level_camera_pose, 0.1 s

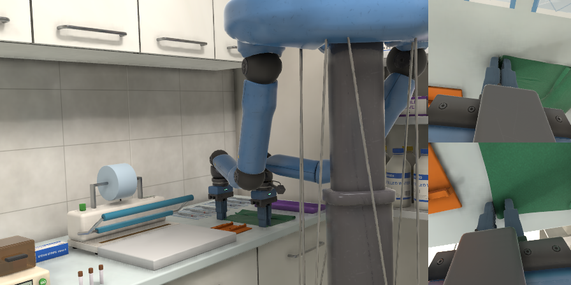R 167 405 1749, 0 100 1, 68 -1 74, 18. L 14 405 1890, -1 100 0, 68 0 73, 7. Base. Camera 418, 0 6 100, 100 4 0
R542601687500600501568499574018 L503601723499600500568500573007 B500500500

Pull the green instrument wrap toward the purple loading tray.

R542602687500600500568500574010 L503602722499600500568500573004
